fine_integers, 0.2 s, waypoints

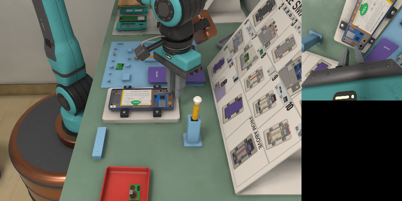R 517 -171 912, -1 1 -100, -87 49 1, 18. Camera 679 -702 1364, -30 69 -66, 93 37 -3
51709,-17146,91242,15775,-27134,-119,1827

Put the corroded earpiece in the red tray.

51618,-17220,91279,10580,-29593,-13,1827
